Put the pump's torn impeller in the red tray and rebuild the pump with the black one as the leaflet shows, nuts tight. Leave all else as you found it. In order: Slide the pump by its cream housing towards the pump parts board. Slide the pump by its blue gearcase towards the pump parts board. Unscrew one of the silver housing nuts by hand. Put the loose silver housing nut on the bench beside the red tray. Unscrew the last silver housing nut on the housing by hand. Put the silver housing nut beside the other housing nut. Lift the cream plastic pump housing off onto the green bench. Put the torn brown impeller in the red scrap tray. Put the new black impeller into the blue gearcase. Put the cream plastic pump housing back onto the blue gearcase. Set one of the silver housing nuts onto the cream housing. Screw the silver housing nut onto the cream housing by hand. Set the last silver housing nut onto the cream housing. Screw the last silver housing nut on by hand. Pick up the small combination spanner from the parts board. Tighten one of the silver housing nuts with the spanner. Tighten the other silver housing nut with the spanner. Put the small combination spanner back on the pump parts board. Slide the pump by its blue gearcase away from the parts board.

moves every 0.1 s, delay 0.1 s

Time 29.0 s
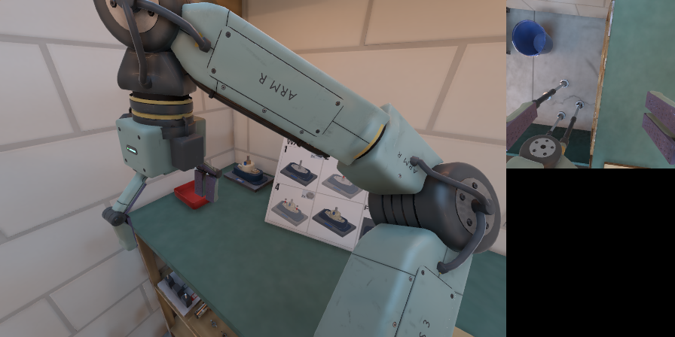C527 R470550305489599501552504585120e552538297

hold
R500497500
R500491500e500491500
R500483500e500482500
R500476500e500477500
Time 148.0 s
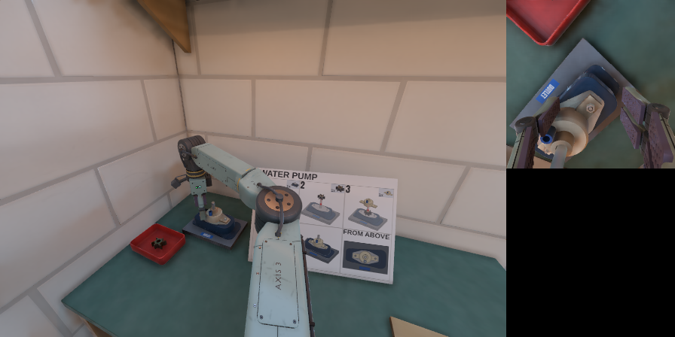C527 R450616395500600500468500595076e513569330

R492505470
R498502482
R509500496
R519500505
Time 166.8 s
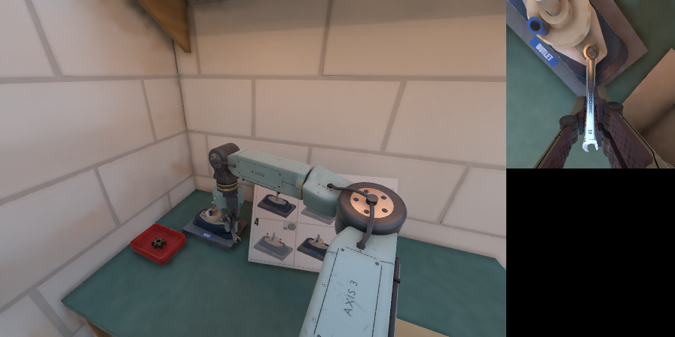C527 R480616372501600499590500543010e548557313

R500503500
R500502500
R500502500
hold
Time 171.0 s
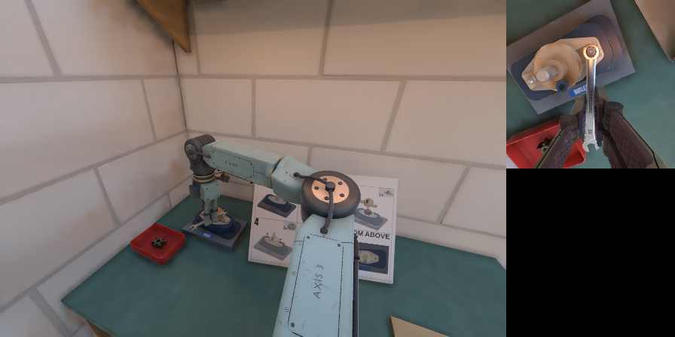C527 R462608376499600499566500425010e532553320

R507490497500487500500
R512494496500477500500
R516497495500468500500
R518499494500463500500
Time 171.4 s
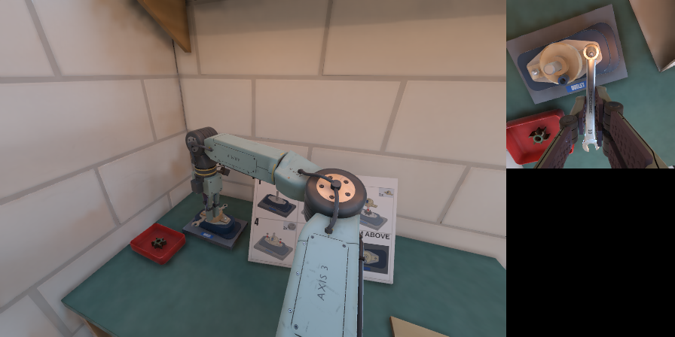C527 R465604375499600499583500444010e536554318

R519500493500461500500
R519501493500462500500
R518502494500463500500
R513505496499472499500
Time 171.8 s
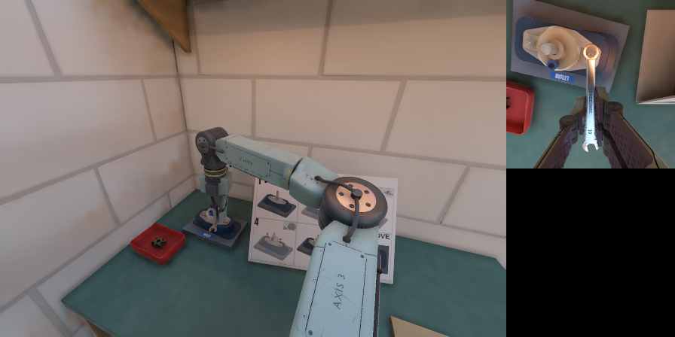C527 R473604372499600499600501495010e544557316

R509509497499480499500
R505517498500490500500
R502522499
R500521500
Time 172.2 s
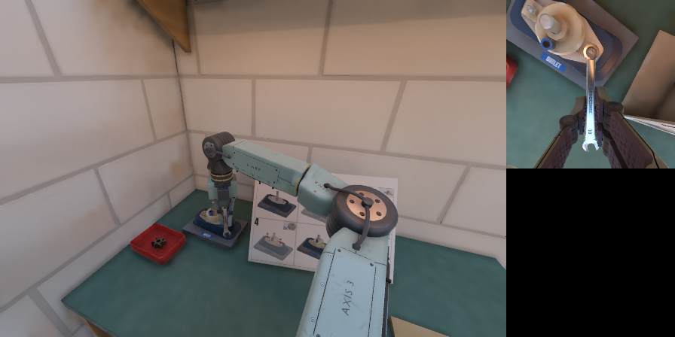C527 R477610371500600499598500520010e547561315

R499515500500500500500
R500508500
hold
R500500500
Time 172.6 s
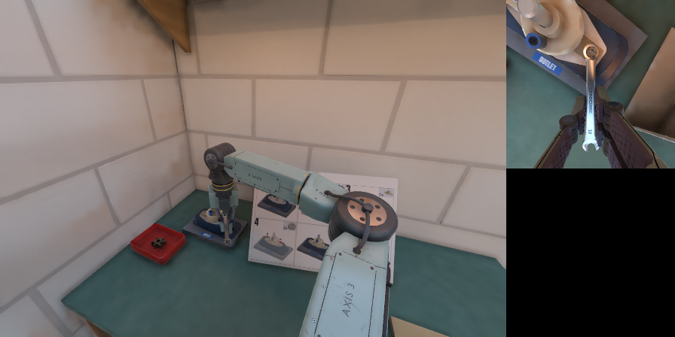C527 R477615371500600499598500520010e547563316

hold
hold
R500502500
R500504500
R500505500
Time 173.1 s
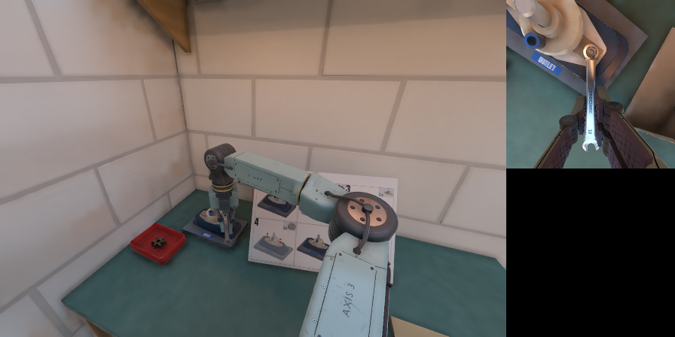C527 R477616371500600499598500520010e547563316

R500504500
R500503500
R500502500
hold
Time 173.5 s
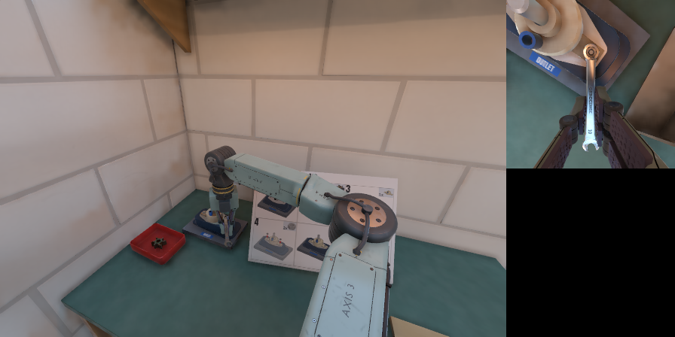C527 R477617371500600499598500519010e547564316

R500501500499500500500
R500502500
hold
R500501500
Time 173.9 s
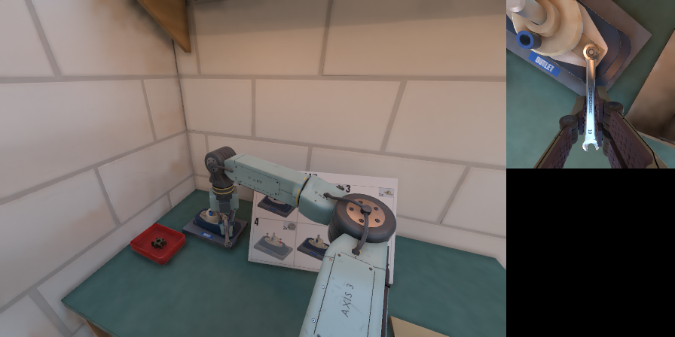C527 R477618371500600498598500519010e547564316

hold
hold
R496500499500508499500
R491500499500517499500
R486500500500525500500
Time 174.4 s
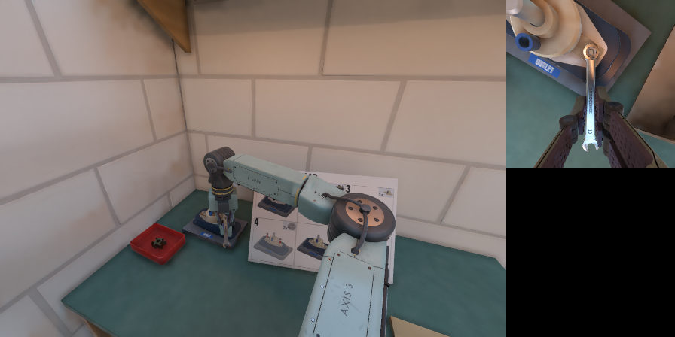C527 R475618371501600499600499508010e546563317

R484500501500529501500
R482500503500533501500e488498507
R482500505500533501500
R484500506500531501500
